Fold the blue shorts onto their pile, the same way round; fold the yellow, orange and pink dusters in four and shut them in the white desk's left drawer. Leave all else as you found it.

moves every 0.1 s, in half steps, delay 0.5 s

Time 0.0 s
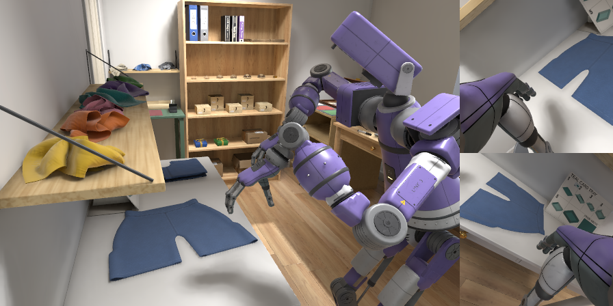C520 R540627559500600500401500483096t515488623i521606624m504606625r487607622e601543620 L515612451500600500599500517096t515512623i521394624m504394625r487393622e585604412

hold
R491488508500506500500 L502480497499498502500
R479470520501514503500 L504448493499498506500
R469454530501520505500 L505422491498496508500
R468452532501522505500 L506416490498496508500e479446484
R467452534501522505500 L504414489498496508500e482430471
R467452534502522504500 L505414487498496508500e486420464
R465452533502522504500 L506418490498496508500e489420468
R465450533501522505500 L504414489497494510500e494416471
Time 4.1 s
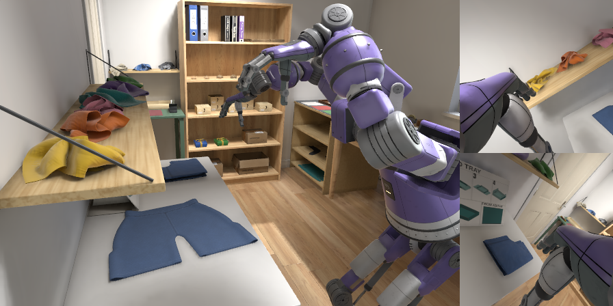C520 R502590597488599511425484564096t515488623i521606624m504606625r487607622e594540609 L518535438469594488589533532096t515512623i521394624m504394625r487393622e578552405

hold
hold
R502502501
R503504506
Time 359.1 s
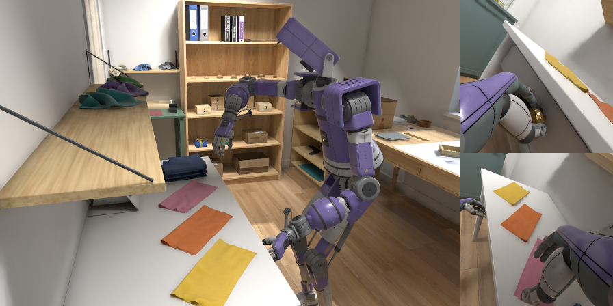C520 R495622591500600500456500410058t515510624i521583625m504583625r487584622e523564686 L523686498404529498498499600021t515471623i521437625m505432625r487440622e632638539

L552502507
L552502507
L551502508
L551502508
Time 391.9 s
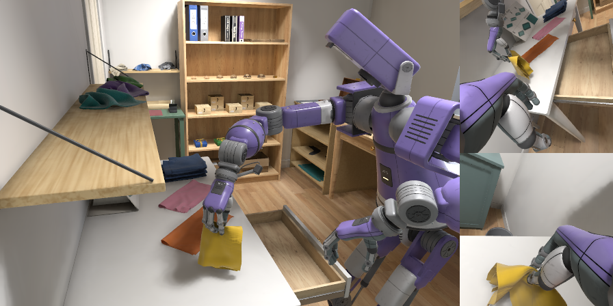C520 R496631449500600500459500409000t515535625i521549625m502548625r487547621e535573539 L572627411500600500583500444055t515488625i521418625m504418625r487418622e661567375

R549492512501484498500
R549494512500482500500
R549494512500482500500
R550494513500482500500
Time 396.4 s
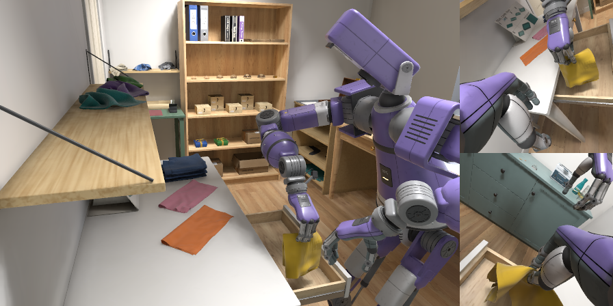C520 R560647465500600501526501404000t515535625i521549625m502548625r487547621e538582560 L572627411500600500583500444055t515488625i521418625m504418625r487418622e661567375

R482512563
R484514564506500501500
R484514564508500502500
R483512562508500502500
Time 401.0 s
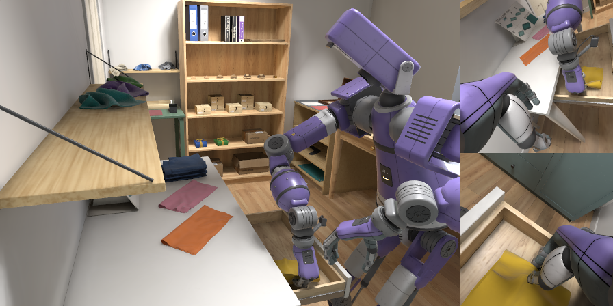C520 R560686464489591540524541412000t515536625i521550625m502548625r487548621e545600531 L572627411500600500583500444055t515488625i521418625m504418625r487418622e661567375

Rt500498500i500502500m501507500
R503496495497500498500i500499500m500506501
R503494495497500498500
Ri500499500
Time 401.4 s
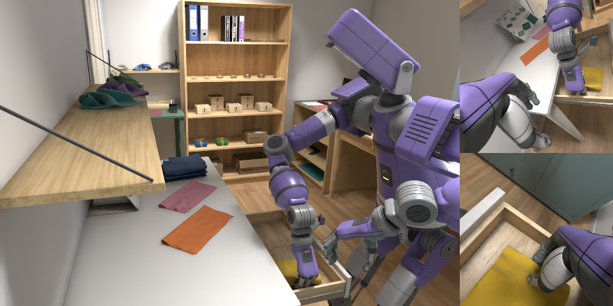C520 R560686465490592537525539411016t515531624i521563626m504560625r487562622e544600534 L572627412500600500583500444055t515488625i521418625m504418625r487418622e661567375

hold
hold
R503492490494498499500
R505488484488498497500e494494506
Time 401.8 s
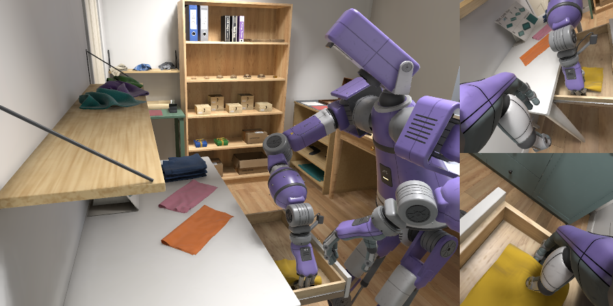C520 R560686465491593535524536410020t515529624i521565626m504564625r487565622e544600536 L572627412500600500583500444055t515488625i521418625m504418625r487418622e661567375

R507486481486498496500
R507484476486498496500
R508484474486498496500
R511482474483498497500m499510502
R508486482489498498500m499510502
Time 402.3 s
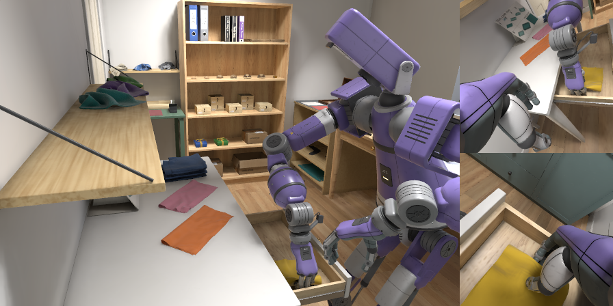C520 R560685465491594534525535409020t515529624i521564626m504565625r487565622e544600536 L572627412500600500583500444055t515488625i521418625m504418625r487418622e661567375

R508482482492498498500m499511503
R506478482493500496500m499512503
R506474482492500498500
R503460488492502498500m500511503
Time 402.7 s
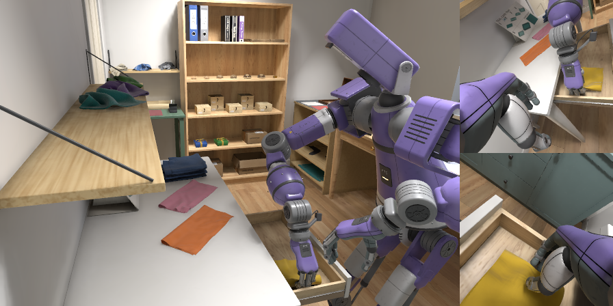C520 R560683462493597523526524406018t515529624i521564626m504560624r487565622e543600540 L572627412500600500583500444055t515488625i521418625m504418625r487418622e661567375

R501446498490506497500m501500500
R498436503488510497500m501494499
R498434503488510497500m500492498
R499434502488510497500
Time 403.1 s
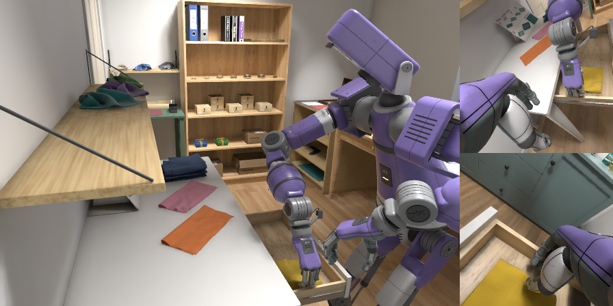C520 R562680459495598518526518405019t515529624i521564626m504563624r487565622e543599540 L572627412500600500583500444055t515488625i521418625m504418625r487418622e661567375

R499432502488510497500e492474530
R501436503490508497500
R499440502490508497500
R499462502
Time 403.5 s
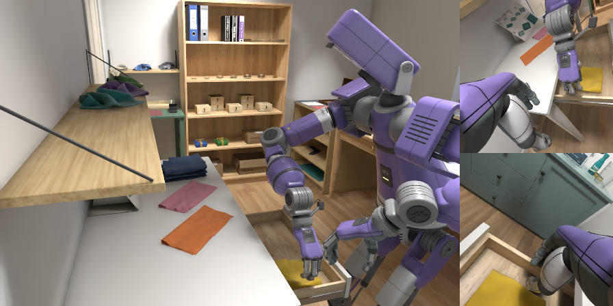C520 R562668458497600509522510403022t515529624i521564626m504568626r487565622e541596547 L572627411500600500583500444055t515488625i521418625m504418625r487418622e661567375

R500484500
R500498500500500500500
hold
R495502504t500497500i500503500m500503500r500504500
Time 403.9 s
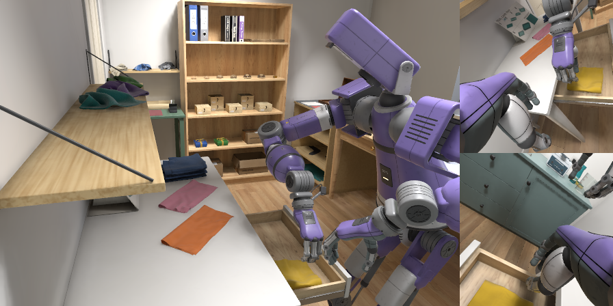C520 R562654458499600501516501401020t515529624i521564626m504565625r487565622e540591553 L572627411500600500583500444055t515488625i521418625m504418625r487418622e661567375

R474498517500506500500t500491500i500509500m500509500r500509500
R448496534500512500500t500486500i500514500m500514500r500514500
R433494544500516500500t500484500i500516500m500516500r500515500
R430494545500516500500r500511500
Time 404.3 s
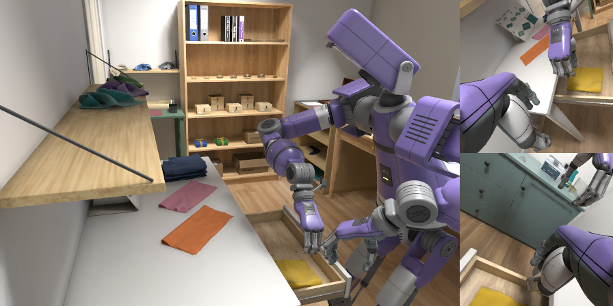C520 R562651458500600499514499401020t515529624i521564626m504565625r487565622e540590553 L572627411500600500583500444055t515488625i521418625m504418625r487418622e661567375

R431494543500516500500
R431494543500514500500
R431494543500514500500e506476541
R433494544500516500500e507476536
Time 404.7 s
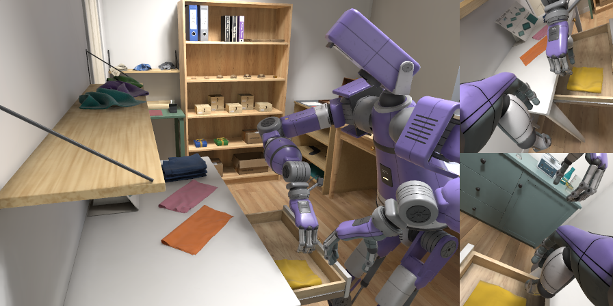C520 R555650463500600499509499400041t515519624i521575626m504575625r487575622e541588561 L572627411500600500583500444055t515488625i521418625m504418625r487418622e661567375

R433494544500516500500
R433494544500514500500
R432494542500514500500
R434494543500516500500
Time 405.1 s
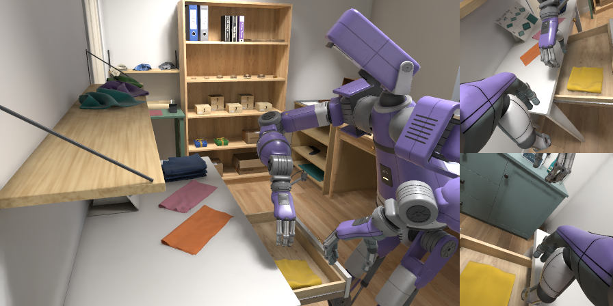C520 R543649471500600499499499400058t515511624i521583626m504583625r487584622e542585568 L572627411500600500583500444055t515488625i521418625m504418625r487418622e661567375

R431494543502516501500
R433494544502516501500
R433494544500514500500
R433496544500514500500
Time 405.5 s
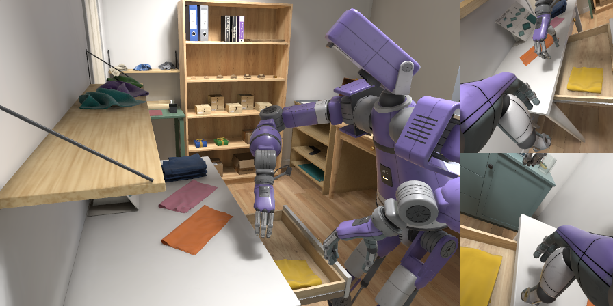C520 R527648481500600499488499401058t515510624i521583626m504584625r487584622e544581576 L572627411500600500583500444055t515488625i521418625m504418625r487418622e661567375

R430500541500516500500
R429504535500516500500e496496495
R426512531500514500500
R424516528502514501500
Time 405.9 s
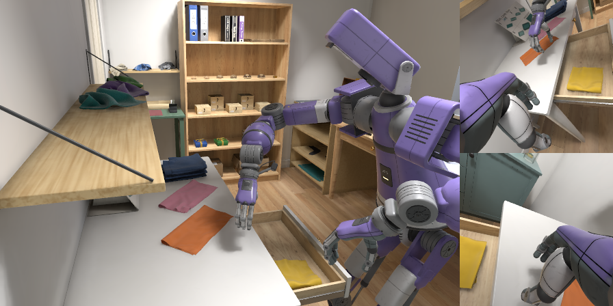C520 R515647489500600499478499403058t515510624i521583626m504584625r487584622e545579579 L572627411500600500583500444055t515488625i521418625m504418625r487418622e661567375

R427520527502514501500
R425518526500516500500
R429522526500514500500
R433528524499512502500
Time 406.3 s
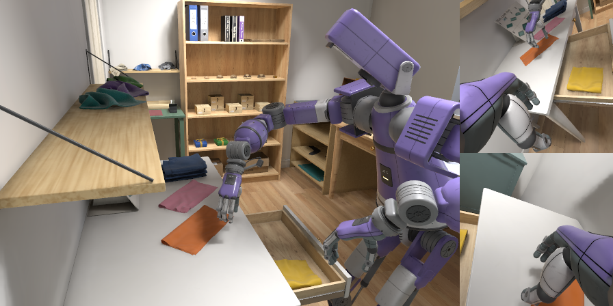C520 R499647498500600499466499406058t515510624i521583626m504584625r487584622e545579580 L572627411500600500583500444055t515488625i521418625m504418625r487418622e661567375

R447548516
R461560507
R480544502502500501500
hold
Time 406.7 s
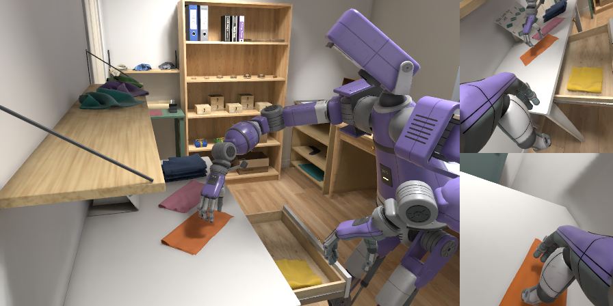C520 R486650503501600499458500409058t515510624i521583626m504584625r487584622e544581576 L572627411500600500583500444055t515488625i521418625m504418625r487418622e661567375

hold
hold
R500502500
R500506500
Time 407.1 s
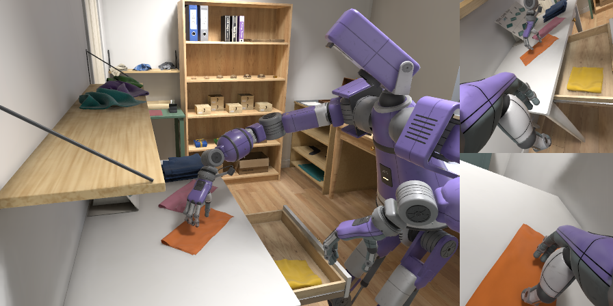C520 R475659507500600499453499411058t515510624i521583626m504584625r487584622e542588567 L572627411500600500583500444055t515488625i521418625m504418625r487418622e661567375

R500510500
R500510500
R500512500
R501512498
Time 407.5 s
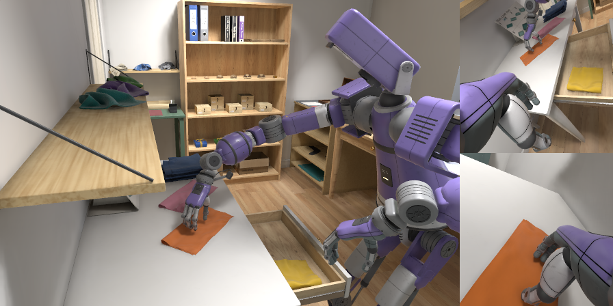C520 R474661507500600499453500412058t515510624i521583626m504584625r487584622e542589566 L572627411500600500583500444055t515488625i521418625m504418625r487418622e661567375

R501512498
R500508500
hold
R500500500
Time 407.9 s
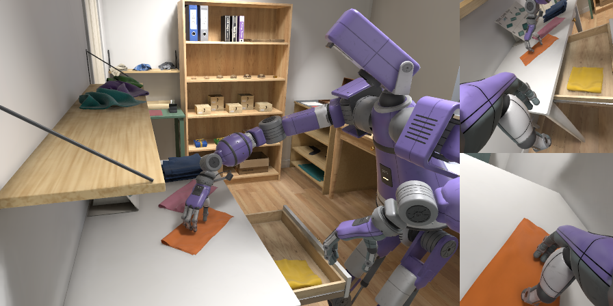C520 R474663507500600500453500412058t515510624i521583626m504584625r487584622e542590565 L572627411500600500583500444055t515488625i521418625m504418625r487418622e661567375

hold
hold
hold
hold
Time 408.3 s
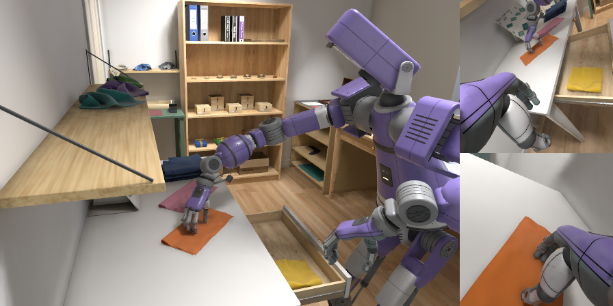C520 R474664507500600499453499412058t515510624i521583626m504583625r487584622e543591564 L572627411500600500583500444055t515488625i521418625m504418625r487418622e661567375

hold
R500502500
R500504500
R500506500
hold
Rm501500500
R499508502m501500501
hold
R502508501
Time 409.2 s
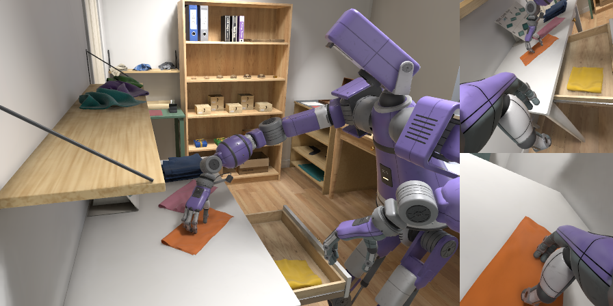C520 R474664507500600499453499412058t515510624i521583626m504583625r487584622e543591564 L572627411500600500583500444055t515488625i521418625m504418625r487418622e661567375

Ri500501499
Rt499502500
Rm500501500
hold
Ri500500501
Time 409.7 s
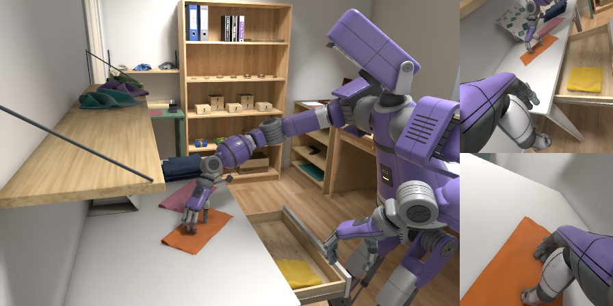C520 R473664506500600499453499412058t515509624i521583626m505583625r487584622e543591564 L572627411500600500583500444055t515488625i521418625m504418625r487418622e661567375

Rt500506500i500494500m500495500r500495500
R502506501
Ri500495500r500495500
Rt500505500i500496500m500495500r500495500
Rt500505500i500496500r500495500
R500508500i500495500m500495500r500495500
Rt500505500m500496500r500495500
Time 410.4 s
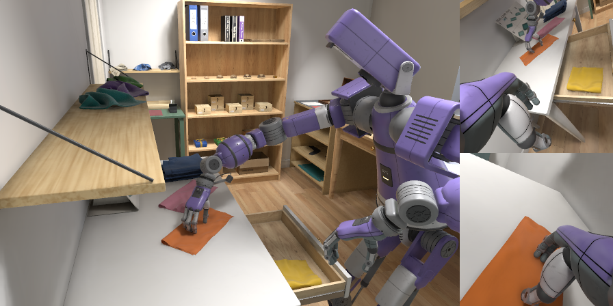C520 R474664507500600499453499412058t515510624i521583625m504583625r487583622e543591564 L572627411500600500583500444055t515488625i521418625m504418625r487418622e661567375

Ri500496500m500496500r500495500
Rt500505500i500496500m500496500r500495500
R502506501t500505500i500496500m500496500r500495500
Rt500505500i500496500m500496500r500495500
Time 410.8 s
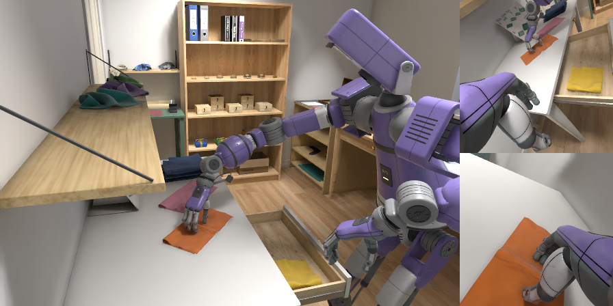C520 R474664507500600500453500412047t515514624i521576625m504576625r487575622e543591564 L572627411500600500583500444055t515488625i521418625m504418625r487418622e661567375

Rt500505500i500496500m500496500r500494500
Rt500505500i500496500m500496500r500494500
R500508500t500506500i500496500m500496500r500494500
Ri500496500m500496500r500494500
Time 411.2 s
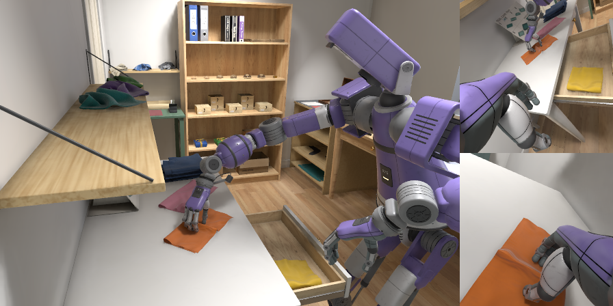C520 R474664507500600500453500412041t515516624i521572625m504572625r487570622e542591564 L572627411500600500583500444055t515488625i521418625m504418625r487418622e661567375

Rt500506500i500496500m500496500r500494500
R502508501t501506500i500496500m500496500r500494500
Rt501507500i500496500m500496500r500494500
R502506501t501507499i500496500m500496500r500494500
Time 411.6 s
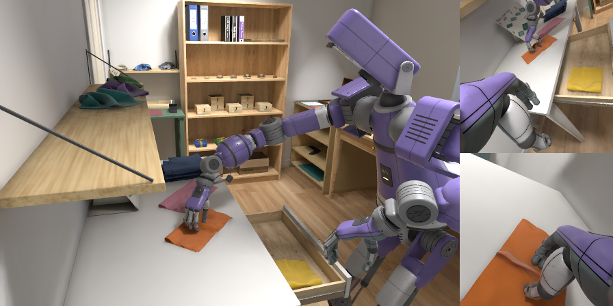C520 R474664507500600500453500412033t514519624i521567625m504567625r487563622e542591564 L572627411500600500583500444055t515488625i521418625m504418625r487418622e661567375

Rt500508499i500496500m500496500r500494500
Rt500507500i500496500m500496500r501494499
Ri500495500m500496500
R502508501t500505500i500495500m500496500
